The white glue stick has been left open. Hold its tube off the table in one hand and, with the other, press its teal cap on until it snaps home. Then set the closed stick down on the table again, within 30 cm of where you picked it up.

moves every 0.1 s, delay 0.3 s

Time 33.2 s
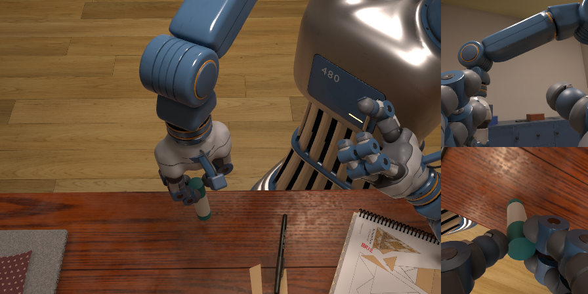C552 R491651354503600498409501459011t500484616i516516617m484519617e526579421 L550623361428436526535500594050t500537616i515465618m485464618e661633362

R500510501500500501500
R500505501
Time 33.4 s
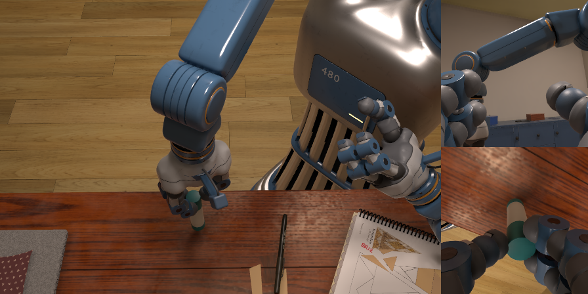C552 R491657353498600500409498459011t500484616i516516617m484519617e527583420 L550623361428436526535500594050t500537616i515465618m485464618e661633362

hold
hold
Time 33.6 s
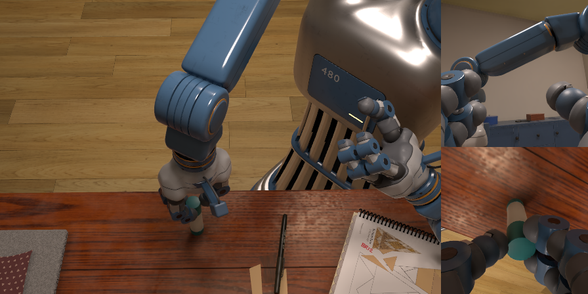C552 R491659353498600500409498459011t500484616i516516617m484519617e527584419 L550623361428436526535500594050t500537616i515465618m485464618e661633362

Ri495495497m504494497
Rt500504498i498496498m502495498
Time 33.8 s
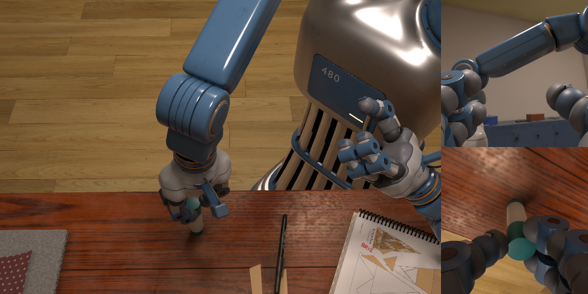C552 R491659353497600500409498459011t500484616i516516617m484519617e527584419 L550623361428436527535500594050t500537616i515465618m485464618e661633362

Rt500501499i499499499m501498499
R500501500t500499500i500501500m500501500
Rt500499500i500502500m500502500
Rt500498500i500502500m500502500
Rt500497500i499503500m501503500
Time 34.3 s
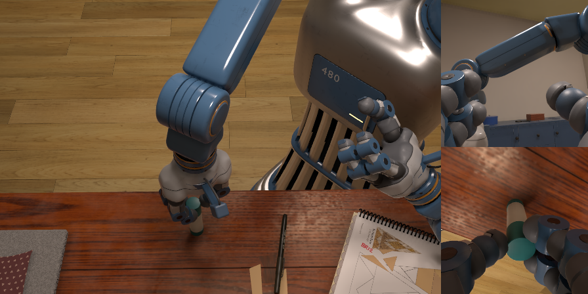C552 R491659353497600500409498459013t500483616i516516617m484519617e527584419 L550623361428436526535500594050t500537616i515465618m485464618e661633362

Rt500493500i499507500m501506500
R501498500t500487500i499512500m501512500
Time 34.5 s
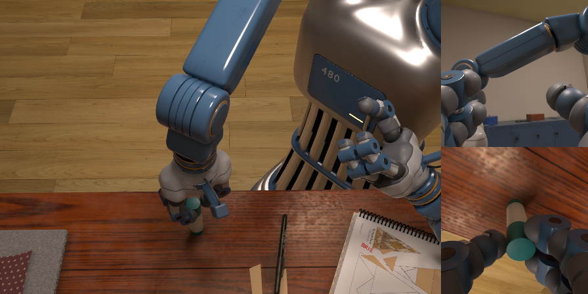C552 R491659353497600500409498459014t500482616i517517617m484521617e527584419 L550623361428436526535500594050t500537616i515465618m485464618e661633362

R501494500t500484500i499515500m500515500
R500489500t500486500i499514500m500512500
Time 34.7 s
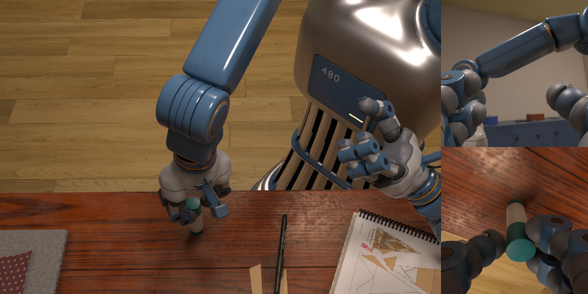C552 R491660353497600500409498459019t500480616i516519617m484522617e527584419 L550623361428436526535500594050t500537616i515465618m485464618e661633362

R500484501m500506500
R501479502
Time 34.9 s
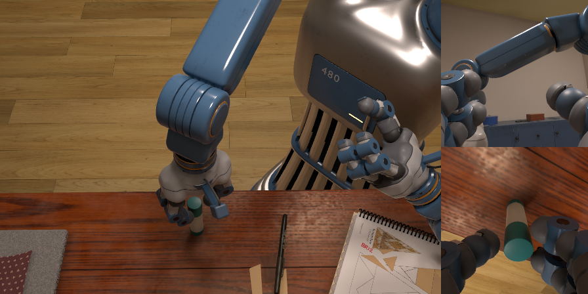C552 R491659353498600500409498459034t500472616i516526617m485529617e527584419 L550623361428436526535500594050t500537616i515465618m485464618e661633362

R502475503
R503473505i500501500
